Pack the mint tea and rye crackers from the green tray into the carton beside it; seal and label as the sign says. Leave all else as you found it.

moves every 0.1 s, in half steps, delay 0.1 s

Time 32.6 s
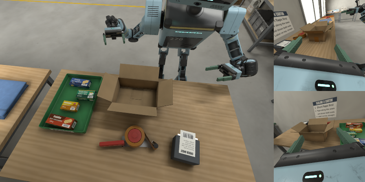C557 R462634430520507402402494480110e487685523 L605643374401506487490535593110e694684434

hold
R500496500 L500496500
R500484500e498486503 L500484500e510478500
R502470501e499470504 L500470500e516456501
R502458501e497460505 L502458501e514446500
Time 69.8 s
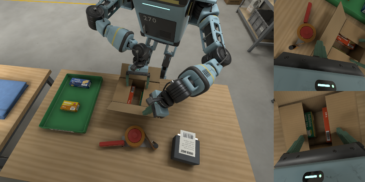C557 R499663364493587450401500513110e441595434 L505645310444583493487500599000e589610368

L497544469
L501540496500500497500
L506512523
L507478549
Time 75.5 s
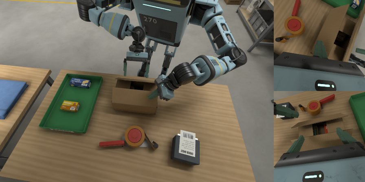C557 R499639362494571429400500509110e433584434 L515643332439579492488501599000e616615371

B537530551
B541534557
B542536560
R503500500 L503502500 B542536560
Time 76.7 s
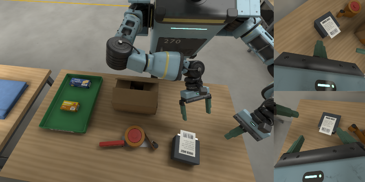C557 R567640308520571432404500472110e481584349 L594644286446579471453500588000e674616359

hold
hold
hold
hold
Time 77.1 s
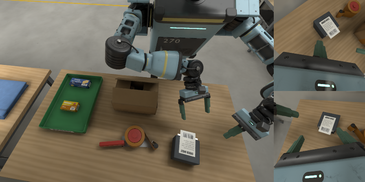C557 R567640308520571432404500472110e481584349 L594644286446579471453500588000e674615359

R497500500500502500460
R485506494501510498460
R468512487504520498460
R445518481505532496460
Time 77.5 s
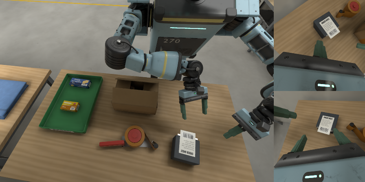C557 R564641307515572432402501479076e480585349 L594644286446579471453500588000e674615359

R427524476506542495468
R415530472509550494500
R410532471509554494500
R406532471509556494500
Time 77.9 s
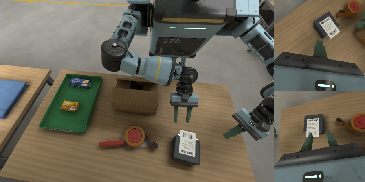C557 R546647300494576435401506516044e475589350 L594644286446579471453500588000e674615359

R409532473509554494500
R409532473509554494500e484514506
R411532474511554495500
R411530474511554495500
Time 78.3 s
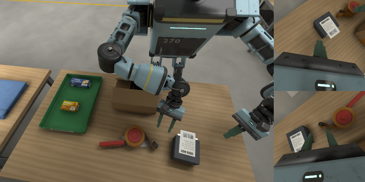C557 R528654295476580445414508550044e471593351 L594644286446579471453500588000e674616359

R410532476509556494500
R410532476508556496500
R414532476509554494500
R416530478509554494500
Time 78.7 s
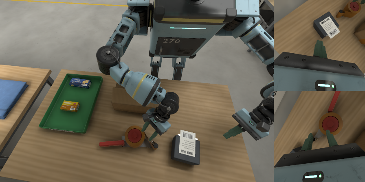C557 R509661290460585466442506581044e469597353 L594644286446579471453500588000e674616359

R416532478509554494500
R424528479508548496500
R437524483505540496500
R456516486504530498500
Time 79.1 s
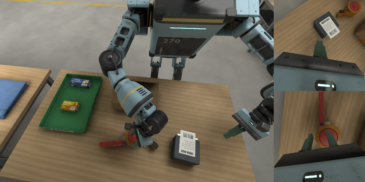C557 R491667285455588488477501597044e471602353 L593644286446579471453500588000e674615359

R471510492503520500500
R489504495
R497500498
hold
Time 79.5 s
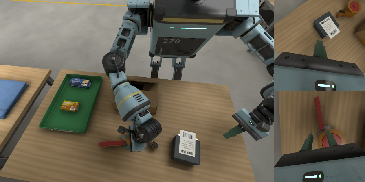C557 R486669283454589495489500599044e474604352 L594644286446579471453500588000e674615359

hold
R486516502e492500504
R473532508
R463546508501502498500
R463552508
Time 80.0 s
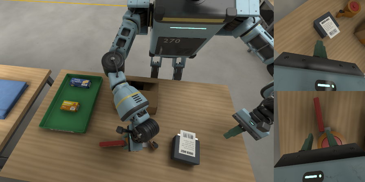C557 R483672284454589495489500599044e472605353 L594644286446579471453500588000e674615359

R465552505
R473546501
R480540498
R487530498
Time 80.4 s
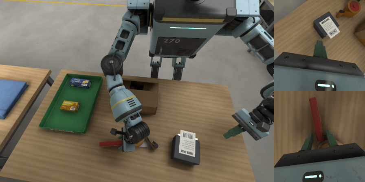C557 R475684285455589496490499600044e471612355 L594644286446579471453500588000e674615359

R493516500
R497506500
hold
hold
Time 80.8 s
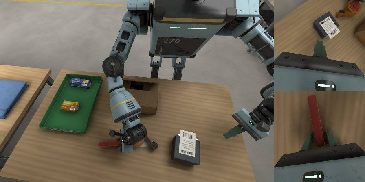C557 R474688285455589496490500600044e472613355 L594644286446579471453500588000e674615359

R500500500500500500460
R500500500500500500460
R500500500500500500465
hold
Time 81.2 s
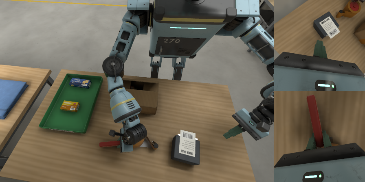C557 R474688285455589496490500600022e472613355 L594644286446579471453500588000e674615359

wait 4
R500496500
R500476500
R500452500500500500500
R503432500
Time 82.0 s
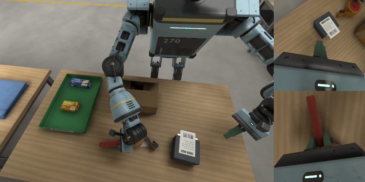C557 R473685285454589495490500599022e470611355 L593644286446579471453500588000e674615359

R502418501e474452499
R502408501e477448498
R500404500e480450501
R500406500e486452500
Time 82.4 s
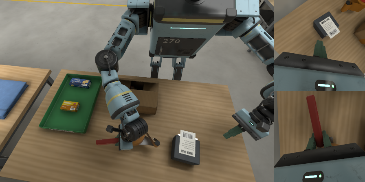C557 R474669285454589495490500599021e465603355 L593644286446579471453500588000e674616359

R502412501
R502430501
R502456501
R500480500
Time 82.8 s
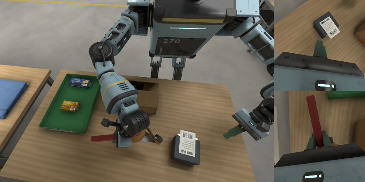C557 R474650285454589495490500600021e463593355 L594644286446579471453500588000e674616359

hold
hold
hold
R502498501 B499500496
B497500484
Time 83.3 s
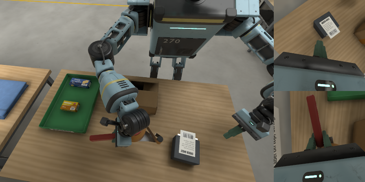C557 R474649285454589495490500600021e463593355 L594644286446579471453500588000e674616359

B495499468
B492499453
B490499441
B489499434
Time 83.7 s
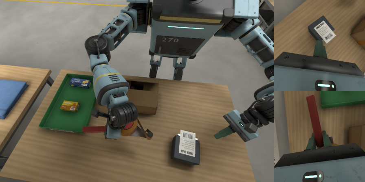C557 R457649298454589500501500600021e452593373 L576644286443579477463500593000e662616348

B489499432
B489500435
B490500441
B492499453
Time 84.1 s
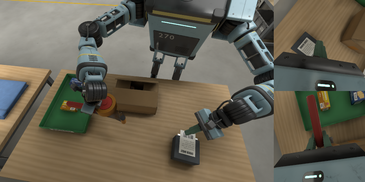C557 R430649327455589509521500598021e441593401 L545644292440579489482500598000e642616335

B495499468
B498500484
hold
hold
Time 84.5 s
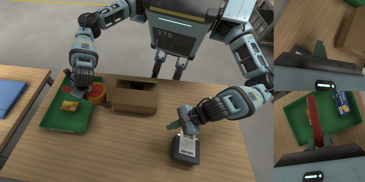C557 R421649341456589513529500596021e439593410 L532644296439579494490500600000e635616332

hold
R499496502500500497500
hold
hold
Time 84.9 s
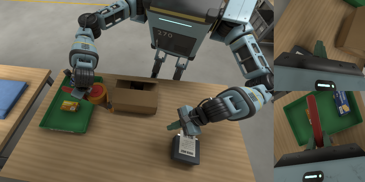C557 R422649340456589513529500596021e439593410 L533644295439579494490500600000e635616332

R503498500
hold
hold
R491490499493494503500 L490496525499504504540
R479482495485486507500 L479494551498506506540
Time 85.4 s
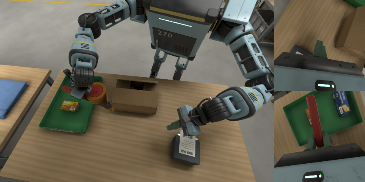C557 R421648340455589511527502596021e438593411 L532644297438578495491500600006e636616332

R469472493476478513500 L468486578498510510540
R461466490471470517500 L461480595498514513540
R458460490468466521500 L460478606499516516540
R461456490466464525500 L459476608499518516540
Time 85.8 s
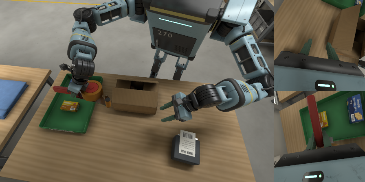C557 R414643338445583487509521597021e431591419 L525641314432573498499501600056e636618333

R468454490466464528500 L462480607501516516527
R473454493467464530500 L463488608501514516500
R482454497468466531500 L464500607503510517500
R492456501470466533500e480502564 L467512604504508515500
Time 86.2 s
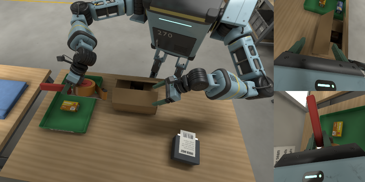C557 R407632336437557448471546584021e422591439 L516637340423563507510502599090e633625335

R502456504472468534500 L474530587504504512500
R513456509470468535500 L481548562503502510500
R525458517472468537500 L490562532
R534460521471470538500 L498568510e511526520
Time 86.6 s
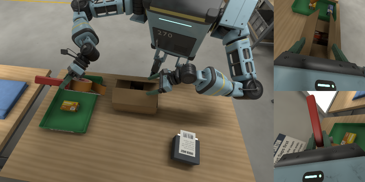C557 R408624337440530426444550566021e419592449 L512645354419557510513500599090e631632339

R545462527470470540500 L502564501
R555464533471472541500 L503566500
R560464540469474541500 L503556500
R565466543467474540500 L503542500
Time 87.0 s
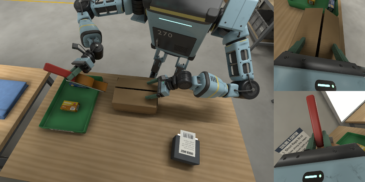C557 R420615345456490411416539537021e418598464 L511658355418556510513500599091e633639343

R572470548467476540500 L504530498
R572476548468478539500e503512524
R559500541473484532500e501514508 L502518497
R543528530479488520500e503522492
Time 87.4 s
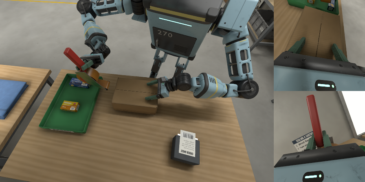C557 R434611355475463410404522517021e419601469 L512659355417555510513500599090e634639344

R522556513488494506500e503528478
R509570501494498498500
R502564497499500494500
R500546497499500494500
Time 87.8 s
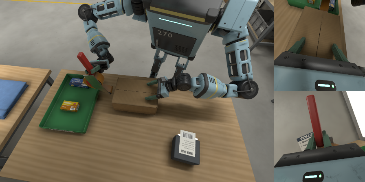C557 R438625358480455413403520512021e420609464 L511659355417555510513500599090e634640344

R498524499
hold
hold
hold
hold
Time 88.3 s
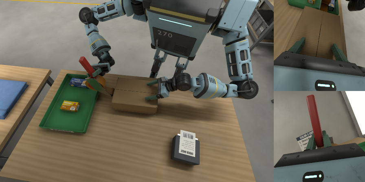C557 R438629358480455413403522512021e420610463 L511659355417555510513500599090e634639344

hold
R500498497
R500498497500500503500
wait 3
R507500493
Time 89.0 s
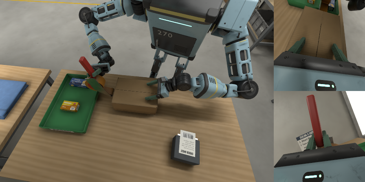C557 R438629358480455413403520512021e420610463 L511659355417555510513500599090e634639344

R516500491
R517500493
R515498493
R509498494499500494500
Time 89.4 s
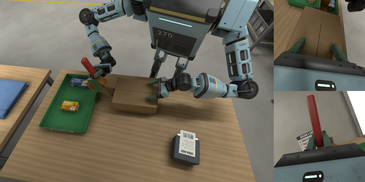C557 R441629356480455413403520512021e421612461 L511659355417555510513500599090e634639344

R507500497500500490500
R504500498499500492500
hold
hold
R518480495500500500500
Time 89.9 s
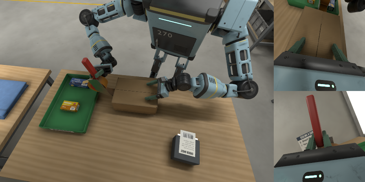C557 R442629356479456413403522512022e421612461 L511659355417555510513500599090e634639344

R532460496501500508500
R536450494502498511500
R538452495501498513500e496480495
R547456492501500520500
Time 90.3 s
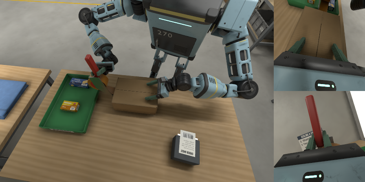C557 R446622356483455412402514513022e420610462 L511659355417555510513500599090e634639344

R558460490503500527500
R566470490504498529500
R568480489504498532500
R571488489504500532500
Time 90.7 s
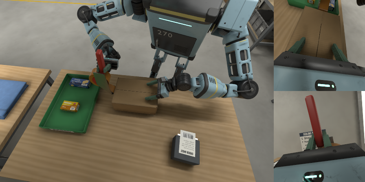C557 R459614354495455411402487512022e420607458 L511659355417555510513500599090e634639344

R571494489505500531500e504502466
R573502490505498531500e505500462
R573508490505498531500e507504459
R571512489505500528500e508508457
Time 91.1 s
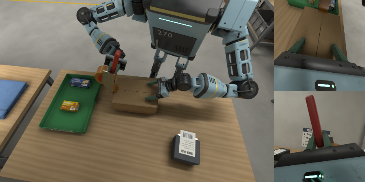C557 R473613352505458410407464512022e420607453 L511659355417555510513500599090e634639344

R566514490502500521500e512512455
R563516490501498516500e515516454
R557518491503498510500e515518457
R536514494502500504500
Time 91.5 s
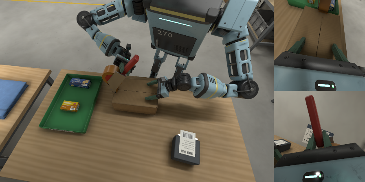C557 R489615350514462409418444511022e423609442 L511659355417555510513500599090e634639344

hold
hold
hold
R513512495501500498500 L502502497
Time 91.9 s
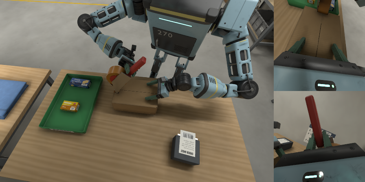C557 R492616350515463408419442511022e424610441 L511659355417555510513500599090e634639344

R529518493502500501500 L504486491501502496500
R537518492503502500500 L504480459500504507500
R539514493501502498500 L507486427497504518500
R541514494501500498500 L509494421496502519500e530472492
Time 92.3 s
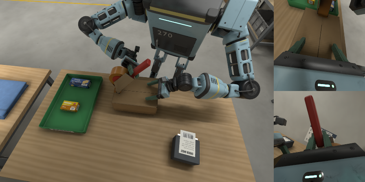C557 R497617349516464408422438511022e426612436 L512657351417554511514501599090e635637343

R538514495501500498500 L508494430496502517500
R538514495501500498500e522516464 L506494439497502515500
R541514494502500501500e524516463 L506496439499502516500
R546514493502500501500e527520461 L509496435499504516500
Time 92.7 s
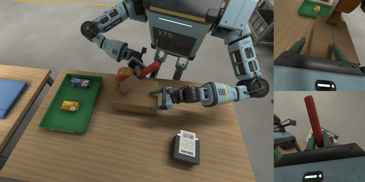C557 R507619347517466408425435510023e431615427 L514655334410542512516506599090e640632342

R555514492502500501500e533524457 L508500440499504516500
R573516490502500504500e549530444 L504518463
R592520486501500508500e564536433 L501536488499500504500
R601522485501500508500e574538432 L500528500
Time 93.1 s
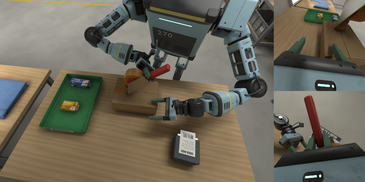C557 R521621345520468407430429510023e441619415 L515658324407534513517508598090e639637344

R600520487503500507500e578534437
R595516486502500504500e579532446 L502516501
R591514485e579532453
R588510486500498497500e580530458
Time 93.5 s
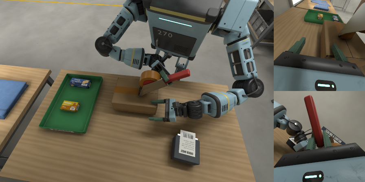C557 R540624343522471407436424509023e453624405 L515658323406532513516507598090e639637345

R581510488501498498500e575528467
R550506491501500496500e551520482
R515504496e519510497
hold
